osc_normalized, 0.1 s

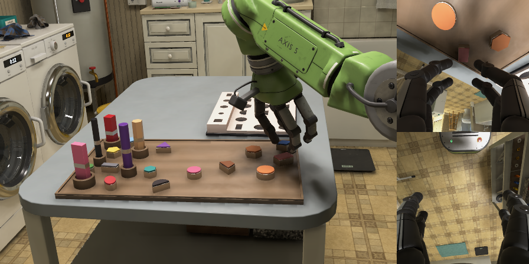R 388 -28 127, 0 0 -100, 0 100 0, 126, tips 18 -74 147, 18 74 147, -18 74 147, -18 -74 147. L 303 370 57, 24 -22 -95, 67 74 0, 34, tips 18 25 147, 18 -25 147, -18 -25 147, -18 24 147. Base. Camera -523 235 401, 87 33 -37, 34 -94 -5

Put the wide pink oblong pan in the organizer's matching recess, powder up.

[0.000, 0.000, 0.000, 0.000, 0.000, 0.000, -1.00, 0.000, 0.000, 0.000, 0.000, 0.000, 0.000, 0.000, 0.000, 0.000, 0.000, 0.000, 0.000, 0.002, 0.001, -0.024, 0.000, 0.000, 0.000, 0.57, 0.000, -0.023, -0.009, 0.000, 0.025, -0.006, 0.000, 0.025, -0.009, 0.000, -0.026, -0.009, 0.000, 0.000, 0.000]
